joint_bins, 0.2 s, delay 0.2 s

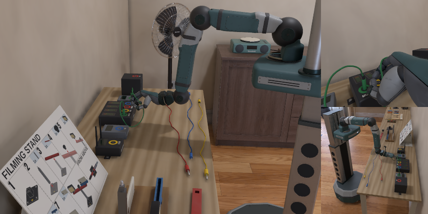R joints -12 77 97 -71 52, 678 164 87, 58 60 -55, 81 -47 34, 0, tips 18 38 106, 19 55 108, 6 43 75. Torso joints 737. Base. Camera -105 1453 698, 41 -83 -38, -90 -44 1

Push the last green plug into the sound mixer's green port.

128 124 132 131 100 0 128 128 128 128 128 128 128 128 128 128 128 128 128
